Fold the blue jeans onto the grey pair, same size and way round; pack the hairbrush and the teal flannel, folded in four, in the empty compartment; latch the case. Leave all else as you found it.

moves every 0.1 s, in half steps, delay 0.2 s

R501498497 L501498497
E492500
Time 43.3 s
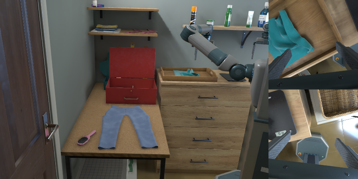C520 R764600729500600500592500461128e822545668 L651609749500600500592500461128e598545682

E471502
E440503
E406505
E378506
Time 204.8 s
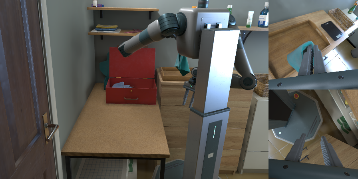C520 R600676656481598495426489567044e687613619 L594570723562564546577460451004e484576676

B502496570
B503496575
L503498497500498500500 B503496578
B503496579
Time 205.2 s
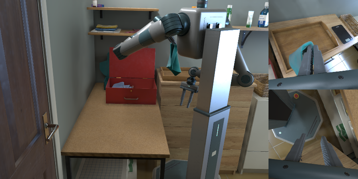C520 R595676655482598491415489551044e687613637 L576570719552563557585460467004e476576651

L501498499 B502496578
B502497575
B502497570
B502497563
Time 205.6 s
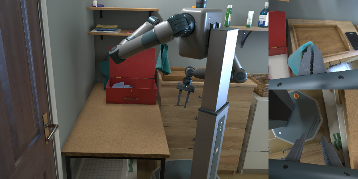C520 R589676652485598487405489530044e683613656 L555570710537563568591460488004e475576621

B502497555
B502497546
B501498535
B501499523
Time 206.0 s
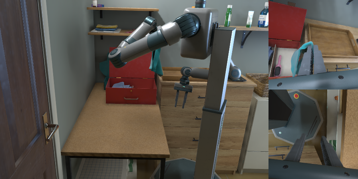C520 R585676649487598485401489513044e677613669 L541569700524563573591460504004e478576600

B500499510
hold
hold
hold
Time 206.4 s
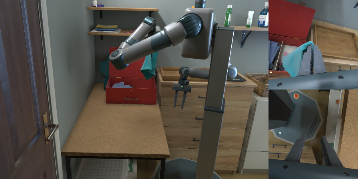C520 R584676648488598484401489507044e676613672 L537569697520563575591460510004e479576595

hold
hold
hold
hold
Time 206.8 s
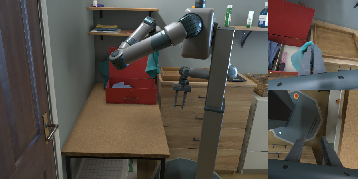C520 R584676648488598484401489507044e676613672 L538569697520563575591460510004e479576595

hold
hold
hold
hold
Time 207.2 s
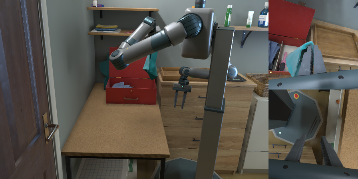C520 R584676648488598484401489507044e676613672 L538569697520563575591460510004e479576595

hold
hold
hold
hold
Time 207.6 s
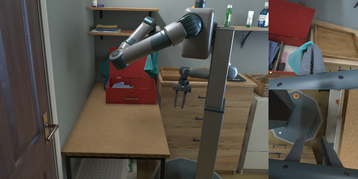C520 R584676648488598484401489507044e676613672 L538569697520563575591460510004e479576595

hold
hold
hold
hold
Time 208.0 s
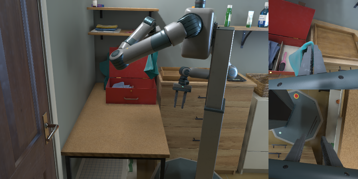C520 R584676648488598484401489507044e676613672 L538569697520563575591460510004e479576595

hold
hold
hold
hold
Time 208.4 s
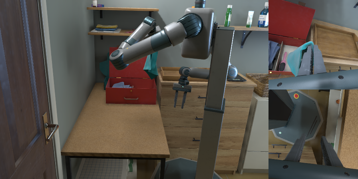C520 R584676648488598484401489507044e676613672 L538569697520563575591460510004e479576595

hold
hold
hold
hold
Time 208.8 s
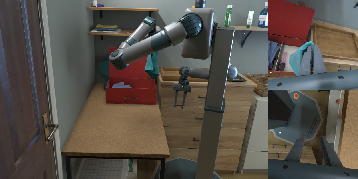C520 R584676648488598484401489507044e676613672 L538569697520563575591460510004e479576595

hold
hold
hold
hold
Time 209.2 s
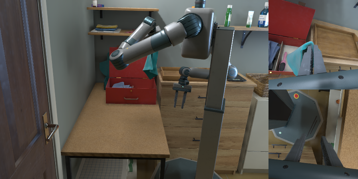C520 R584676648488598484401489507044e676613672 L538569697520563575591460510004e479576595

hold
hold
hold
hold
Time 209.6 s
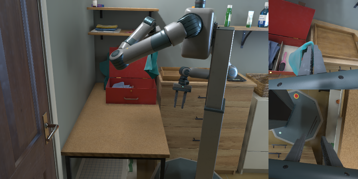C520 R584676648488598484401489507044e676613672 L538569697520563575591460510004e479576595

hold
hold
hold
hold
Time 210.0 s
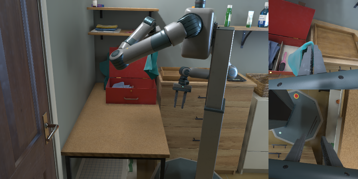C520 R584676648488598484401489507044e676613672 L538569697520563575591460510004e479576595

hold
hold
hold
hold
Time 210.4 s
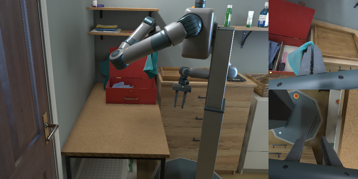C520 R584676648488598484401489507044e676613672 L538569697520563575591460510004e479576595

hold
hold
hold
hold
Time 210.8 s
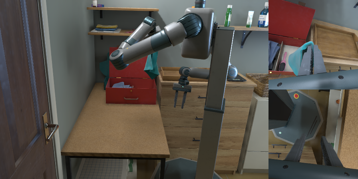C520 R584676648488598484401489507044e676613672 L538569697520563575591460510004e479576595

L504498499497502499500
L505500496494502496500
L507502491486506492500
L508504486481510490500
